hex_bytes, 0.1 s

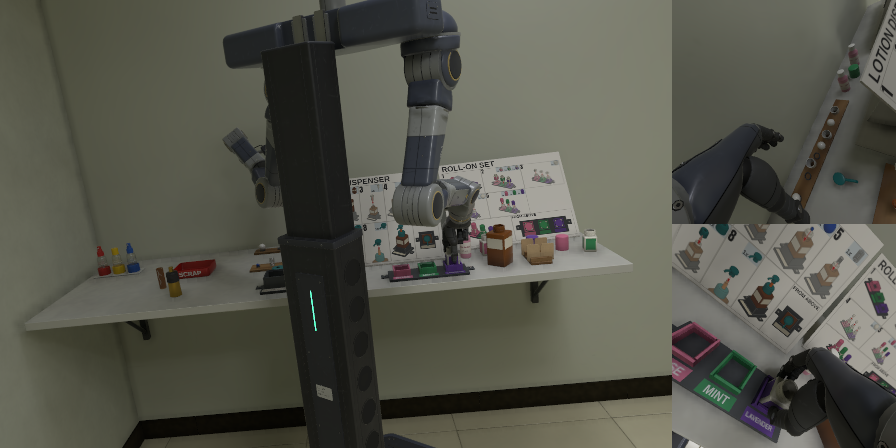R 287 484 1435, -2 100 -2, 0 2 100, 37, tips 16 19 124, 24 71 126, 6 72 125, -10 43 56, -22 42 51. L -263 305 1781, 0 100 0, -59 0 -81, 96, tips 15 12 123, 21 -106 124, 4 -106 125, -13 -107 122, -28 -104 102. Base. Camera 532, -3 24 97, 99 12 0

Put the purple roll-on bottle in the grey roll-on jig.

7FF7F977780680181D7A57FF81380080080080080080080080D7DA80D80D7F3833800800800800800800000800800800800800800800800800800800800800800800800800800
